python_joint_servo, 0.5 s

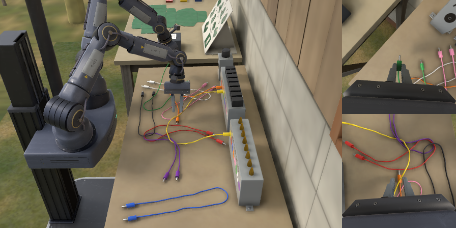R joints -66 77 -51 72 17 72 118, 457 54 861, -2 -38 -92, -100 4 0, 22. L joints 26 16 -2 108 -39 31 36, 434 449 902, 27 20 -94, 60 -80 0, 12. Torso joints 480. Base. Camera 504 -1188 1741, -5 81 -59, 100 3 -4
right.servo_j([-1.156, 1.336, -0.892, 1.265, 0.301, 1.265, 2.057])
right.gripper.move(0.022)
left.servo_j([0.450, 0.286, -0.029, 1.891, -0.677, 0.544, 0.625])
left.gripper.move(0.012)
torso.move(0.480)
base.move(0.000, 0.000, 0.000)

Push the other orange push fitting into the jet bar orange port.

left.servo_j([0.943, 0.337, 0.273, 1.622, -0.199, 0.698, -0.586])
left.gripper.move(0.000)
